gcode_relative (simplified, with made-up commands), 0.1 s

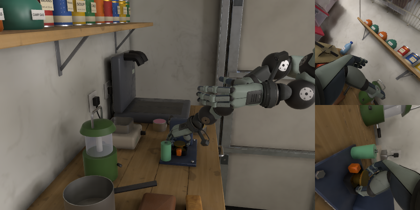R 680 -163 912, 4 -47 -88, 100 -1 5, 42, tips 12 11 105, 18 67 105, 3 66 105, -10 60 102. L 582 150 1236, 85 -53 7, -53 -84 11, 81, tips 13 10 103, 18 -89 104, 3 -89 105, -11 -90 102. Camera 614 797 1392, 15 -94 -31, -99 -16 0

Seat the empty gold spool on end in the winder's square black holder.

T1 G91 G1 X0.0 Y0.0 Z0.0 A0.0 B0.0 C0.0 S43.4
